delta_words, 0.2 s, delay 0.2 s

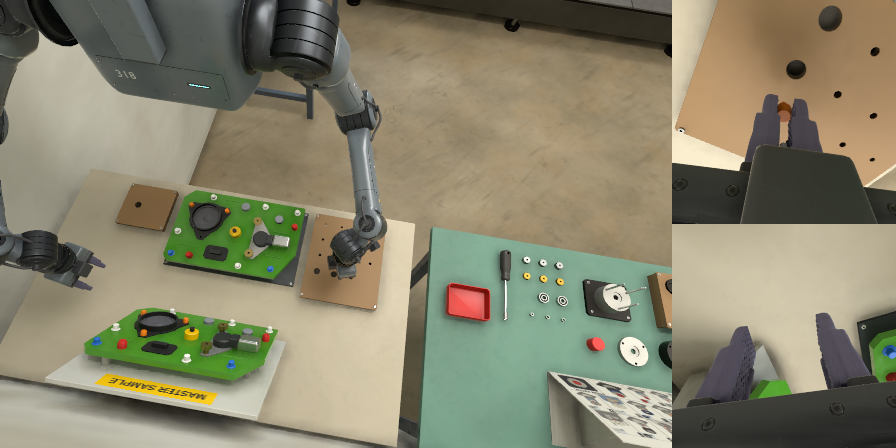R -604 984 266, 0 100 0, 30 -1 95, 54. L 74 1065 314, 0 100 0, -19 0 98, 12. Base. Camera 1135, 5 92 40, 100 -5 0

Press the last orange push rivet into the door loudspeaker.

R left 1 L left 92 up 17 away 23 ccw 11 close 12
